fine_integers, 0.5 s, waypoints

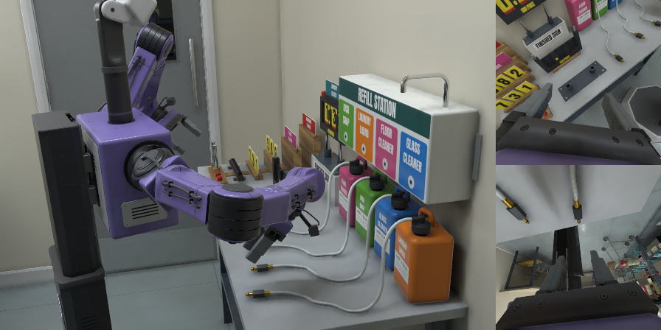R 262 -288 125, -59 24 -77, -34 -94 -3, 46. L 355 377 229, 59 -46 -66, -79 -49 -37, 94. Base. Camera -218 -1312 716, 40 86 -31, 90 -44 -5
26208,-28770,12526,-27914,4687,9863,4556,35498,37739,22884,23395,-15490,12656,9400,0,0,0

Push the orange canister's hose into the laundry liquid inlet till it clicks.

27522,-30306,5251,-27789,5407,10264,4556,35513,37766,22862,23394,-15488,12657,9400,0,0,0
